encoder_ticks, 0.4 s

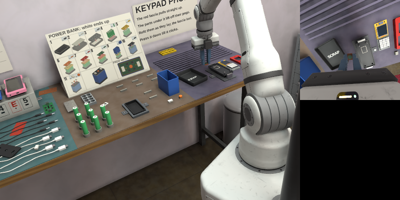R joints 38 29 99 -1 52 -1, 490 -335 69, 0 -1 -100, -58 -81 1, 15. Torso joints 409. Base. Camera -193 666 648, 62 -57 -53, -73 -68 -12
2476,2381,3169,2038,2639,2033,15,409,0,0,2048

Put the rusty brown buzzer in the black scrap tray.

2407,2380,3186,2044,2626,2288,11,409,0,0,2048
